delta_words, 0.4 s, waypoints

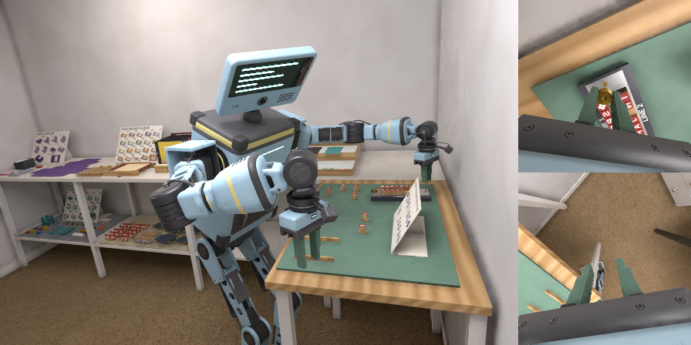R 62 419 702, 0 100 0, -74 1 -67, 36. L 650 541 1440, 0 100 -1, -82 0 -57, 20. Base. Camera 633, -3 29 96, 99 11 0

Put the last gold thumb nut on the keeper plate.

R right 0 L left 2 down 23 near 1 ccw 2 close 20 B500500500
